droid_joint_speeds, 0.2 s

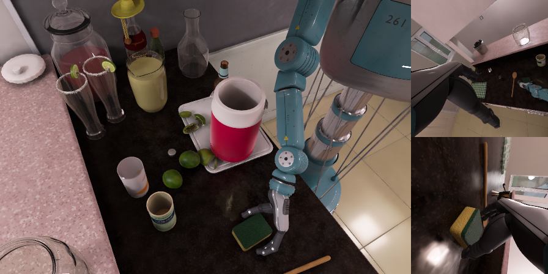R joints 45 5 -52 33 -11 -24 -2, 645 -193 32, 48 -54 -69, 70 71 -7, 86, tips 15 -4 124, 21 98 125, 4 97 126. L joints 137 2 -76 62 -89 107 -119, 410 -10 703, 0 0 -100, -100 0 0, 96, tips 15 12 123, 21 -106 124, 4 -106 125. Torso joints 536. Camera 924 -229 808, -54 -22 -81, -40 91 2

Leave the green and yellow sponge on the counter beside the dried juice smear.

[-0.08, 0.27, -0.03, 0.72, 0.34, -0.45, -0.27, 0.10, 0.000, 0.000, 0.000, 0.000, 0.000, 0.000, 0.000, 0.000, 0.000, 0.00, 0.01, 0.00, 0.00, 0.00, 0.00, 0.00, 0.00, 0.000, 0.000, 0.000, 0.000, 0.000, 0.000, 0.000, 0.000, 0.000, 0.000]
